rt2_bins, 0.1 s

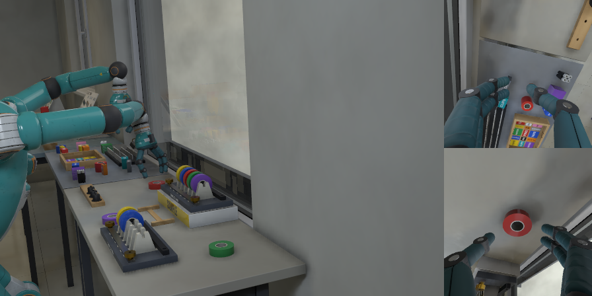R 587 80 61, 15 -25 -96, 87 50 0, 77, tips 0 -48 145, 12 46 146, -12 46 147. L 539 330 192, -1 1 -100, -99 -16 0, 28, tips 0 23 145, 12 -22 147, -12 -22 147. Base. Camera 103 -1765 487, 37 91 -18, 92 -39 -6

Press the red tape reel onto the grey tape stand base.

0 128 128 126 128 128 128 101 128 129 128 128 127 128 128 128 128 128 128 128 128 128 128 201 128 128 128 128 128 128 128 128 128 128 128 128
